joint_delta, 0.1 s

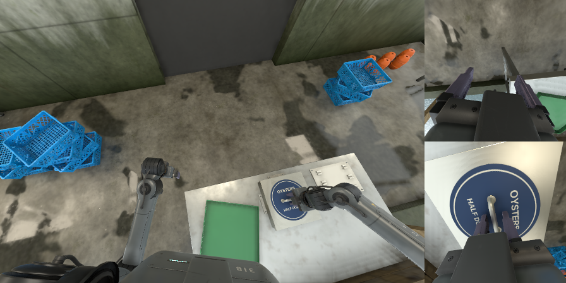R joints -2 76 -38 116 -58 -29 4, 250 -403 82, -1 0 -100, 95 31 -1, 33. L joints -22 1 -1 123 3 -101 -2, 304 246 109, 0 0 -100, 0 -100 0, 94. Torso joints 612. Base. Camera 216 6 870, 37 4 -93, 10 -100 0

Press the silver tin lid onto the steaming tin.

R503519507523487510522533
